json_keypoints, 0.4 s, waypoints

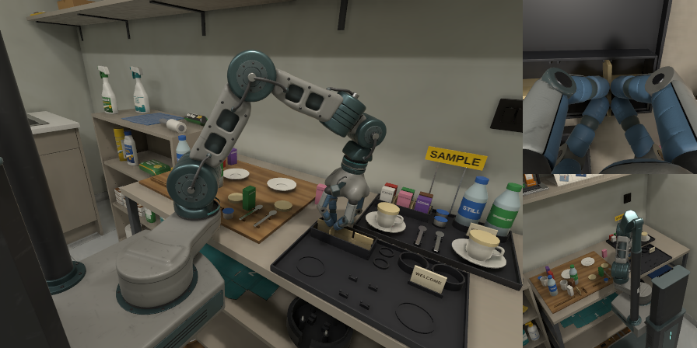R 474 -207 920, -2 12 -99, 70 71 7, 10, tips 0 -14 157, 15 0 156, 0 15 157, -14 0 157. Base. Camera -156 -414 1319, 74 55 -39, 60 -80 3
{"arm": {"points": [476.3, -222.0, 1039.4, 463.3, -218.0, 919.2, 484.1, -196.6, 921.4], "thumb": [0.0, -14.0, 156.7], "index": [14.8, 0.0, 156.2], "middle": [0.0, 14.9, 157.1], "ring": [-14.5, 0.0, 157.0]}, "base": [0.0, 0.0, 0.000]}

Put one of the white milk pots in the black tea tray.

{"arm": {"points": [475.9, -220.8, 1040.3, 460.1, -221.1, 919.7, 487.5, -193.2, 922.4], "thumb": [0.0, -19.3, 156.8], "index": [18.7, 0.0, 157.3], "middle": [0.0, 18.1, 157.3], "ring": [-19.3, 0.0, 157.1]}, "base": [0.2, 0.0, -0.001]}
